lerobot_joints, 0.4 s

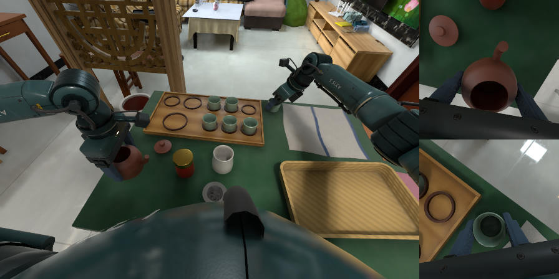R joints 74 18 -68 40 -99 68 -34, 686 -163 28, 27 31 -91, 76 -65 0, 49. L joints 85 73 -89 135 -93 88 -24, 317 264 81, -1 -1 -100, -100 -8 1, 86. Torso joints 285. Base. Head 8 50. Camera 106 11 459, 64 9 -77, 14 -99 0
{"right_j1.pos": 73.9, "right_j2.pos": 18.1, "right_j3.pos": -68.3, "right_j4.pos": 39.6, "right_j5.pos": -99.2, "right_j6.pos": 67.7, "right_j7.pos": -33.6, "right_grip.pos": 45, "left_j1.pos": 84.6, "left_j2.pos": 73.1, "left_j3.pos": -89.1, "left_j4.pos": 134.6, "left_j5.pos": -93.4, "left_j6.pos": 87.9, "left_j7.pos": -24.0, "left_grip.pos": 78, "t1.pos": 285.2, "forward.pos": 0.0, "left.pos": 0.0, "turn_left.pos": 0.0, "pan.pos": 8.0, "tilt.pos": 49.9}

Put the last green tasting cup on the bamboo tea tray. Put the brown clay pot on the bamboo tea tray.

{"right_j1.pos": 75.9, "right_j2.pos": 19.1, "right_j3.pos": -68.2, "right_j4.pos": 41.8, "right_j5.pos": -99.0, "right_j6.pos": 70.1, "right_j7.pos": -31.9, "right_grip.pos": 42, "left_j1.pos": 84.6, "left_j2.pos": 73.1, "left_j3.pos": -89.0, "left_j4.pos": 134.6, "left_j5.pos": -93.3, "left_j6.pos": 88.0, "left_j7.pos": -23.9, "left_grip.pos": 75, "t1.pos": 285.2, "forward.pos": -0.1, "left.pos": 0.0, "turn_left.pos": 0.0, "pan.pos": 8.0, "tilt.pos": 49.7}
